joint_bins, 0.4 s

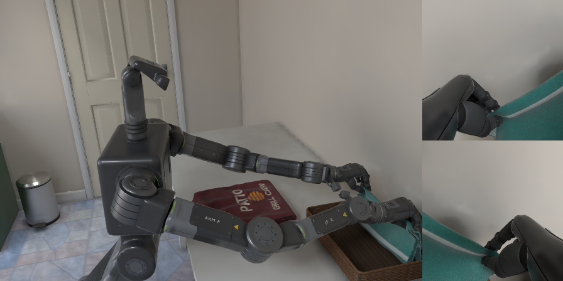R joints 69 8 -57 41 11 -21 44, 801 -78 951, 59 12 -80, 78 16 61, 3, tips 17 33 125, 23 50 126, 9 52 127, -13 47 121, -28 49 110. L joints 63 15 -59 63 -11 -54 71, 755 141 950, 59 12 -80, -78 -16 -60, 2, tips 15 -33 125, 21 -51 126, 2 -49 126, -12 -47 122, -27 -49 109. Torso joints 296. Base. Camera 232 -1072 1667, -1 93 -38, 100 -2 -7

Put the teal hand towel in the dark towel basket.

134 136 109 139 161 109 119 0 128 128 128 128 128 128 128 128 128 128 128 128 128 128 128 128 130 130 135 151 116 112 0 128 128 128 128 128 128 128 128 128 128 128 128 128 128 128 128 128 128 128
